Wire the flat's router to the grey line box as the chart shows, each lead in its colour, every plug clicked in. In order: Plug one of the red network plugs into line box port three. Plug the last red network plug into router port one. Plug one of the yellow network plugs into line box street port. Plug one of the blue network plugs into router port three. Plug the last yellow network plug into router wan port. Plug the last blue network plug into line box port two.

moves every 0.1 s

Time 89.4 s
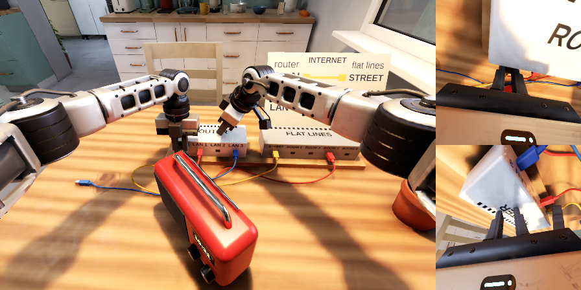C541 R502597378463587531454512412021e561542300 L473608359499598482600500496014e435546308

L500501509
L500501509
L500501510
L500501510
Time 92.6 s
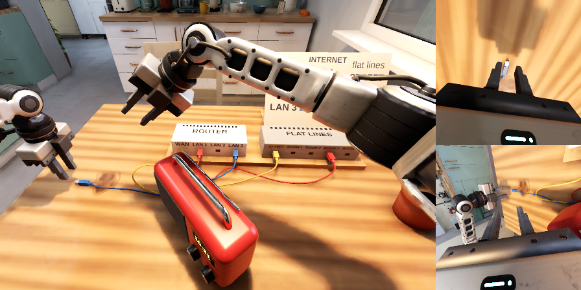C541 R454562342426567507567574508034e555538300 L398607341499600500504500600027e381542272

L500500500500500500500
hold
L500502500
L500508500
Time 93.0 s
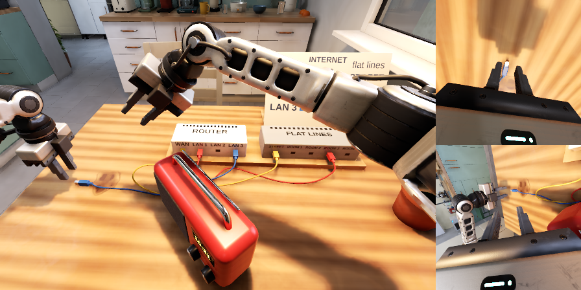C541 R454562342426567507567573509034e555538300 L398608341499600500504500600027e381542272

L500514500
L500518499
L500518499500499499500e501501501
L501516499
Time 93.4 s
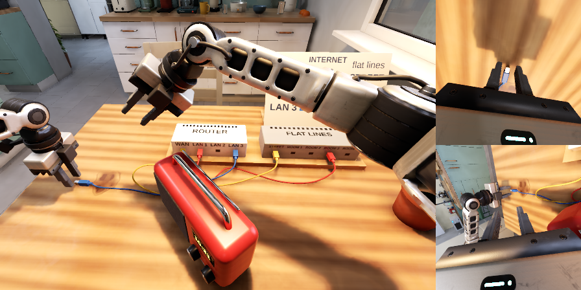C541 R454562342426567507567573509034e555538300 L398615341500600500504500600027e382543272

L501513500
L500508500
L500503500500500500473
hold
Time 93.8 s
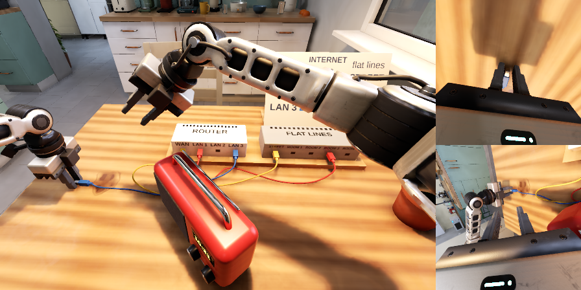C541 R454562342426567507567573509034e555538300 L398618341500600500503500600008e382544273

hold
hold
L500497500
R498502500 L501486500500502499500
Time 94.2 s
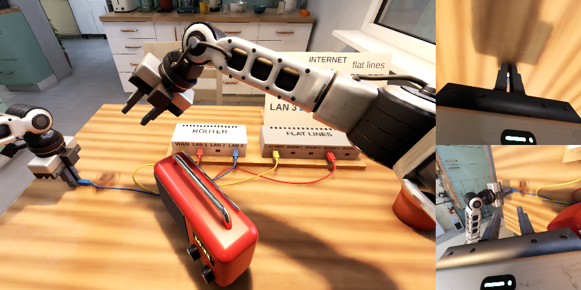C541 R454562342426567507567573509034e555538300 L398617340500600500504500600007e382544273

R496503500 L505474501501505497500
L517468504502514491500
R500501500 L530467505504523485500
L537467506507529482500
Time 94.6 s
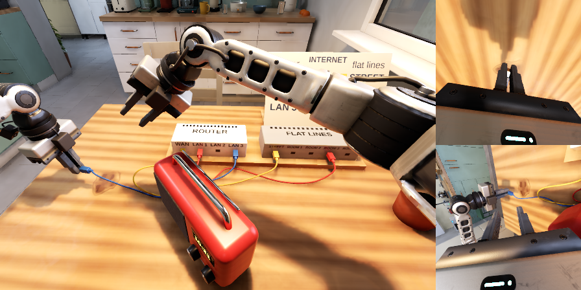C541 R454563342426567507567573509034e554538300 L407603342517599503529492595007e381541271

L539468507510531480500
L540468508512531480500
L541467508514531481500
L543464507516528482500
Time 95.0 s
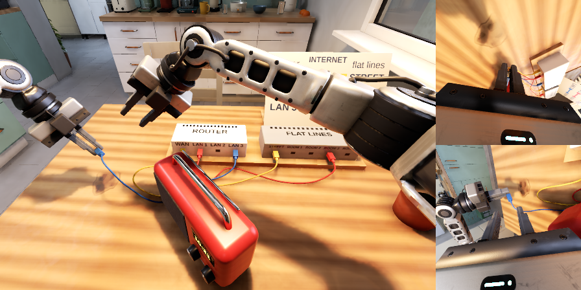C541 R454563342426567507567573509034e554539300 L425589346546588506562462569007e382541272

L543463507517524483500
L541464507515520486500e505498508
L537468507512515490500e507495512
L529474506509510493500
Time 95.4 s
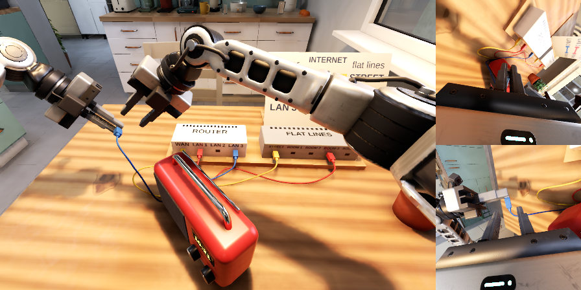C541 R454563342426567507567573509034e554539300 L442574349564576509568439540007e384540276

L521482503506507494500
L510490501
L503497501501501499500
hold
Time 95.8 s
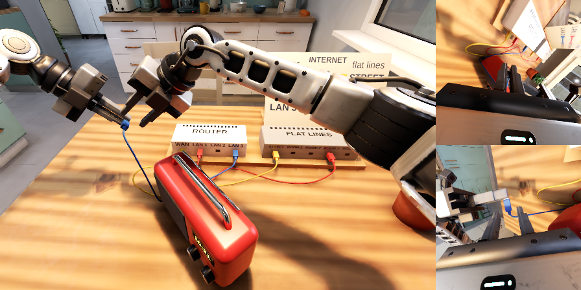C541 R454563342426567507567573509034e554539300 L446570350567574509567434534007e385540277

L499499500
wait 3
L500500500
hold
R494505501
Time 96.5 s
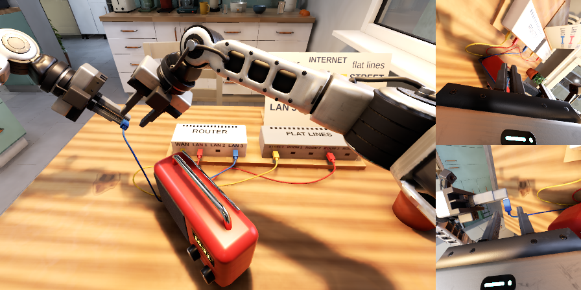C541 R454563342426567507567573509034e554539300 L446570350567574509567434534007e385540277

R486512502501500500500
R482515502
R484514501501500501500
R489509501
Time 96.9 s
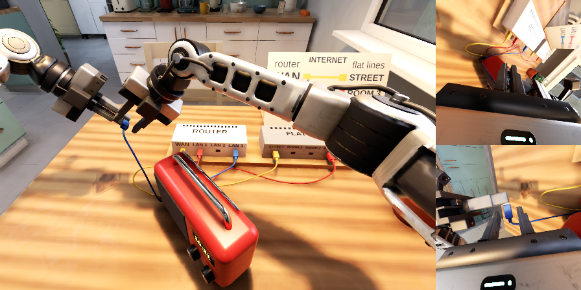C541 R448568343426567508567573510034e548541299 L446570350567574509567434534007e385540277

R495504501500501500466
hold
hold
hold
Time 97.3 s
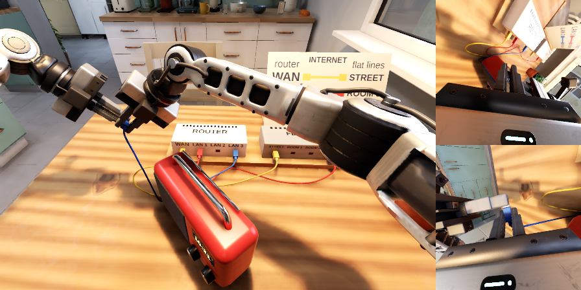C541 R446569343426566509567574509014e547541299 L446570350567574509567434534007e385540277

L500500500500500500515
hold
hold
hold
hold
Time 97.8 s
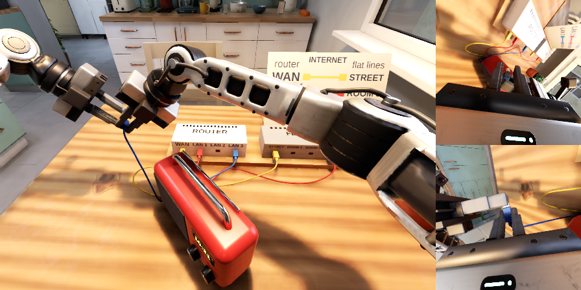C541 R446569343426566509567574509014e547541299 L446570350567574509567434534022e385540277

L498498499
L494494499
R509500502 L490489499
R522502505 L488487499
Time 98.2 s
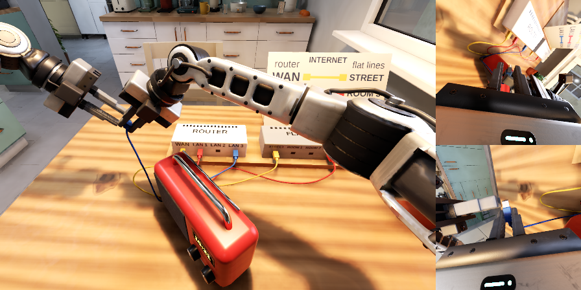C541 R449569344426566509567574509014e548542299 L443567349567574509567434534022e385540277

R536505508 L488487498
R546506511 L489487498
R551506512 L490488499
R552507512 L491490499
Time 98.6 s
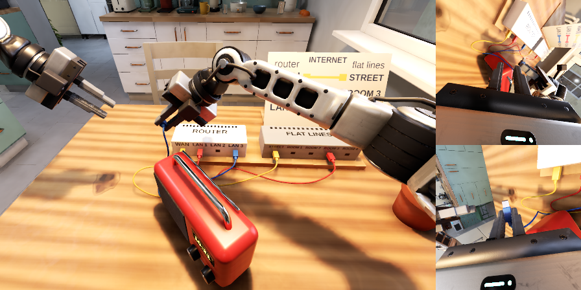C541 R469572349426566509567574509014e563545299 L438562348567574509567434534022e383538276

R552508512 L493492499
R552507513 L494494499
R552507512500500499500 L504500502501500503500
R552508511501500498500 L519507507504500506500
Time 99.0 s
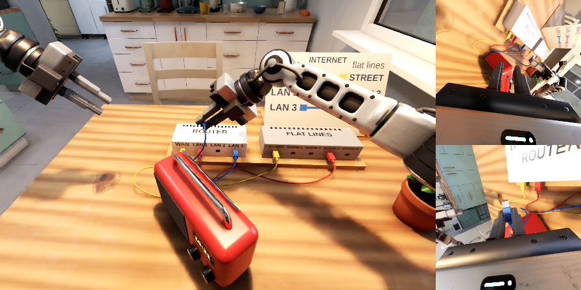C541 R489575353426567509567573509014e578548296 L437560349566575510568435534022e384537276

R553511509501501496500 L533513510506501510500
R553515506502502493500 L539516512507501513500
R553517503504504489500e531494486 L542516513508501514500
R553521499505505486500 L543516513508501514500
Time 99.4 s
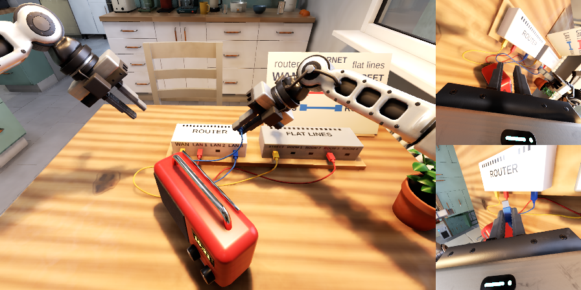C541 R512581356434573514575566510014e591548290 L453566354552584517580446526022e390537284

R553522497505505484500 L543517513508502514500e526496526
R553525495505506482500 L542517513507502514500e530493527
R553525494506507480500 L542516513507501514500
R552524493506506480500 L542515513507502514500
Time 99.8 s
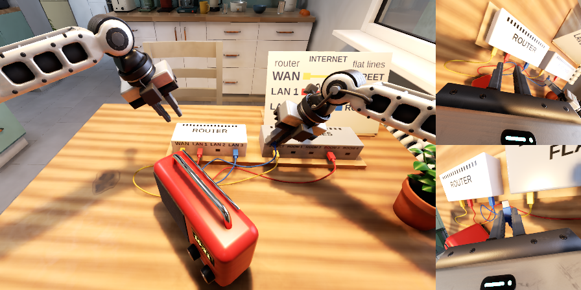C541 R539592354461587528592539506014e603545282 L474574360531591526592464518022e403535296

R552523493505506480500 L542515513506502515500
R553525493505506480500 L541516513506502515500
R551523493505506481500 L542516513506502515500
R548520494505506483500 L542516513505502515500
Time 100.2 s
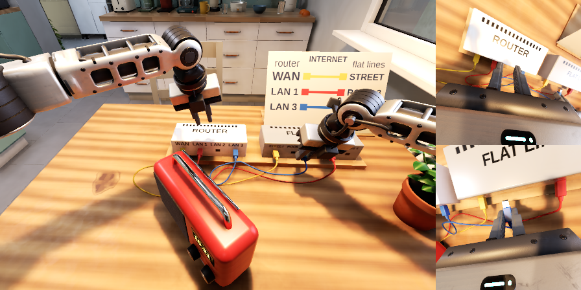C541 R561602351490592538599511500014e611544275 L493581366510594533598485513022e425533306

R537518499504504487500 L542515513504502515500
R522516506502502491500 L542515513504502515500e568499505
R510511508 L538517511504502514500e567501499
R503504504500501499500 L532519509503502512500
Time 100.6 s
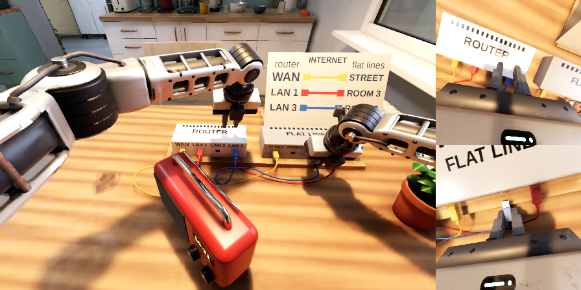C541 R570609353501591541600500497014e612545274 L508588371493592537599504510022e454534309

L522520506502501508500
L510521503
L501520501500500501500
L499516500
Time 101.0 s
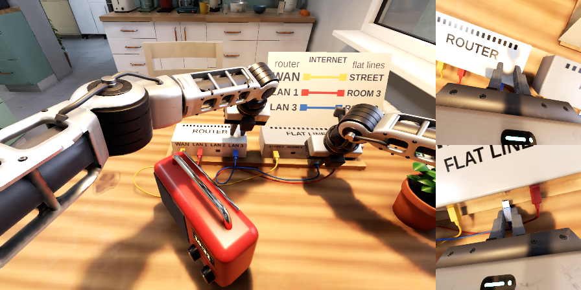C541 R570608353501591540600500496014e612545274 L514597373486591539599512509022e467539306

L500510500
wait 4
R500501501
hold
hold
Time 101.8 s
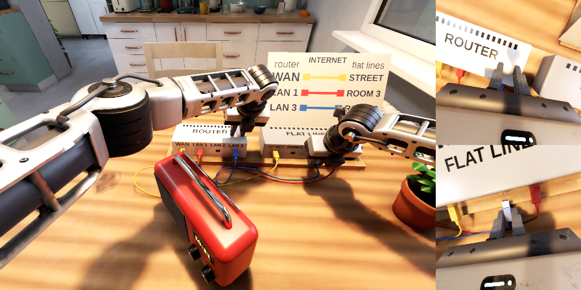C541 R570608353501591541600500496014e612545274 L514597373486591540599511509022e467539306

R501501501
R501501502 L500508500
R501502504500500499500 L500509500
R501502506 L500510500
R501501506
